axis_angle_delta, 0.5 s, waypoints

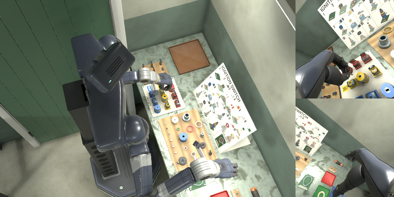R 381 -446 445, 0 0 -100, 100 0 0, 96, tips 15 -12 123, 21 106 124, 4 106 125, -13 107 122, -28 104 102. L 350 148 123, 4 1 -100, -100 -3 -4, 1, tips 15 -38 124, 24 -54 125, 7 -54 125, -10 -43 56, -22 -42 51. Base. Camera 23 -690 1838, 11 42 -90, 96 -29 -2

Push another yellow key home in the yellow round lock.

right position: 0.0 0.0 0.0; rotation: -0.75 -0.66 0.06 0.1
left position: -1.0 -0.4 -0.2; rotation: -0.87 0.47 -0.13 0.3; gripper: 0.0; thumb: 0.1 -1.0 -0.3; index: -0.1 0.5 -0.2; middle: -0.1 0.4 -0.3; ring: 0.0 -0.1 0.0; little: 0.0 0.0 0.0
base: 0.0 0.0 0.0
